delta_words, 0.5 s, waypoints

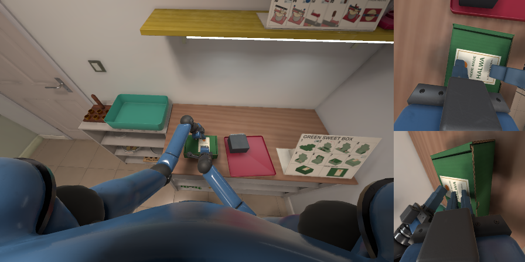R 48 786 379, 4 68 74, -2 74 -68, 12. L 46 786 467, 46 89 5, -3 8 -100, 0. Base. Camera 1735, 0 83 55, 100 0 0

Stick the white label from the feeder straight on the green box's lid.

R right 5 up 21 near 6 tipnear 2 open 12 L left 3 up 22 near 1 tipaway 0 open 40 B500500500
